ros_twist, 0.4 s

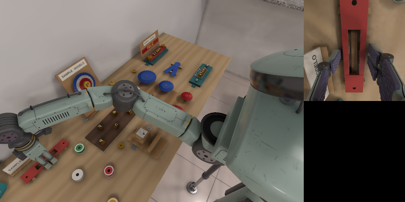R 766 353 888, 0 0 -100, -100 4 0, 53. Base. Camera 293 351 1586, 30 -55 -78, -85 -52 4

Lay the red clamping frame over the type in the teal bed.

twist: {linear: {x: 0.001, y: 0.000, z: -0.009}, angular: {x: 0.00, y: 0.00, z: 0.00}}
gripper: {position: 0.053}
cmd_vel: {linear: {x: 0.000, y: 0.000}, angular: {z: 0.000}}
